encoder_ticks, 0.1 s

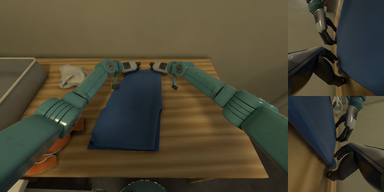R joints 67 13 -64 44 76 -20 -67, 739 -89 21, 63 -6 -77, 34 92 21, 55, tips 15 12 124, 21 82 125, 4 82 125. L joints 60 3 -32 39 59 -31 -83, 742 77 21, 63 5 -77, -32 92 -20, 64, tips 14 -7 124, 21 -86 126, 4 -86 125. Torso joints 261. Base. Head 0 53. Camera 161 0 528, 61 0 -79, 0 -100 0
2810,2191,1321,2547,2911,1826,1288,55,15,12,124,21,82,125,4,82,125,2734,2078,1689,2496,2720,1696,1103,64,14,-7,124,21,-86,126,4,-86,125,261,0,0,2048,2047,2647

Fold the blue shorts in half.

2809,2188,1323,2541,2919,1827,1277,56,15,11,124,21,82,125,4,82,125,2734,2076,1690,2487,2728,1700,1091,64,15,-7,124,21,-87,126,4,-86,125,261,0,0,2048,2048,2647
